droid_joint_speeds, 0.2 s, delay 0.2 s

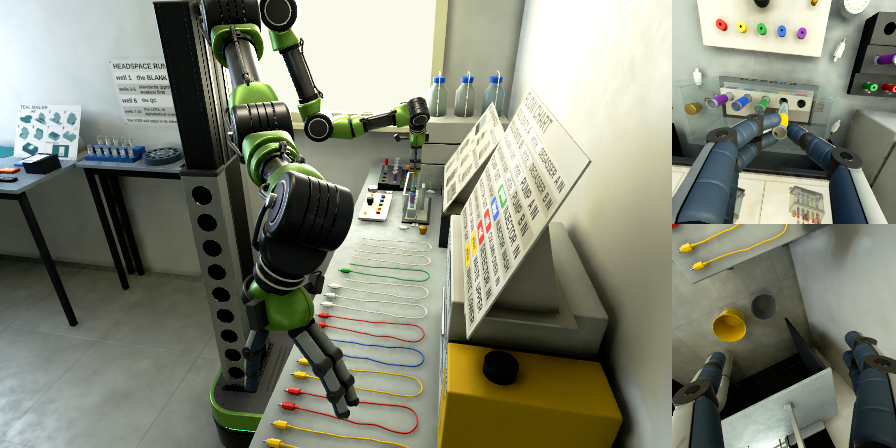R joints 65 58 40 -25 -108 -46, 341 -878 322, 17 -27 -95, 91 -33 26, 126, tips 0 -75 146, 12 74 147, -12 74 147. L joints 7 10 92 -37 -92 -107, 530 336 164, 0 -3 -100, 9 100 -3, 6, tips 0 11 145, 12 -12 146, -12 -13 146. Torso joints 825. Base. Camera 458 -1247 757, -13 87 -47, 99 13 -3

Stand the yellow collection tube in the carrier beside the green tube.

[0.00, -0.01, 0.01, 0.00, -0.01, 0.00, 0.00, 0.000, 0.000, 0.000, 0.000, 0.000, 0.000, 0.000, 0.000, 0.000, 0.00, 0.01, -0.01, 0.00, 0.01, 0.00, 1.00, 0.000, 0.000, 0.000, 0.000, 0.000, 0.000, 0.000, 0.000, 0.000, 0.000, 0.000, 0.000, 0.00]
